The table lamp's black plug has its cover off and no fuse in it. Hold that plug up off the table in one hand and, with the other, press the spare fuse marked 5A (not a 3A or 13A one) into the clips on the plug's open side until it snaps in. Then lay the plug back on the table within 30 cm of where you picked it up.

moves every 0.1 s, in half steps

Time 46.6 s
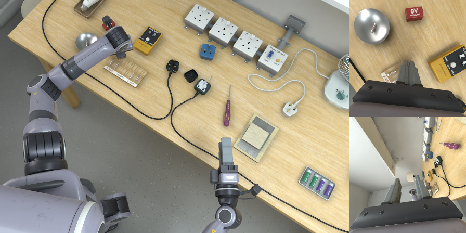C569 R547754331499500600500600500038e503770222 L461800431490594532595499531005e408765373

L509448493498504495500
L523454481495506490500
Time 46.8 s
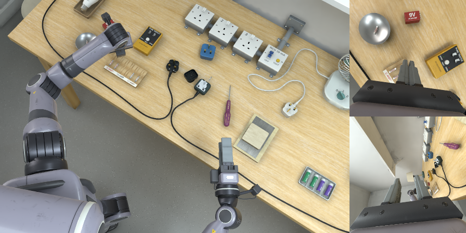C569 R547754331499500600500600500038e503770222 L462794431493595532596498529005e408763374

L536464469494510483500
L545474457491516475500
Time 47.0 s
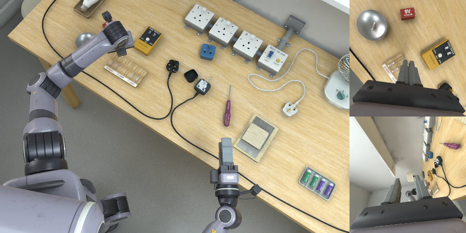C569 R547754331499500600500600500038e503770222 L466790427500595530596492526005e409764374

L551480453489518472500e498516488
L551482451490518470500e493510491
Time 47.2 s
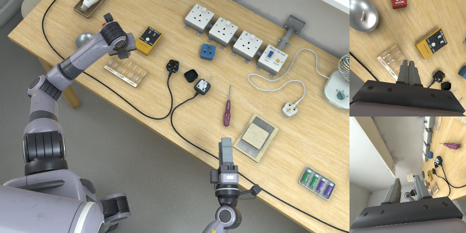C569 R547754331499500600500600500038e503770222 L471787422512596526597483519005e409766373

L552482450490518470500
L552482450490518470500
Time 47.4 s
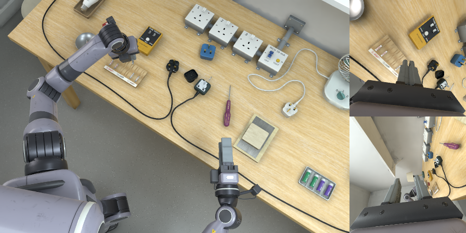C569 R547754331499500600500600500038e503770222 L477785416524595522595472513005e408767372

L554480450489518472500
L552480450488518471500
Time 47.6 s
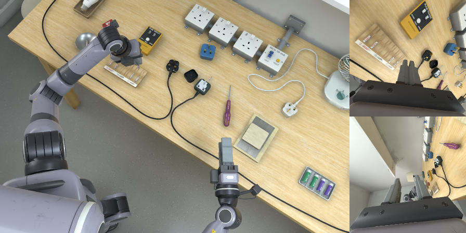C569 R547754331499500600500600500038e503770222 L483783411536592516592463508005e410770370

L550478449488518470500
L550478449490518470500
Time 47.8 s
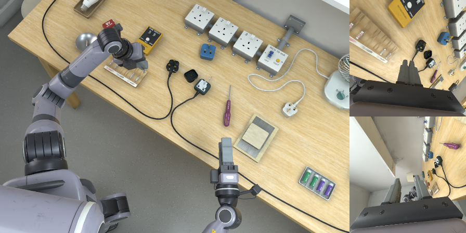C569 R547754331499500600500600500038e503770222 L488781405547588509588452504005e411773368

L550478449490518470500
L550476449490518470500
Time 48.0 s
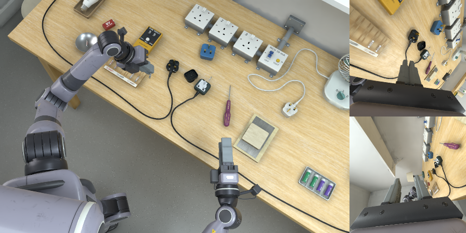C569 R547754331499500600500600500038e503770222 L494778400557582503582443499005e413775366

L550476449489518472500
L550476449489516472500
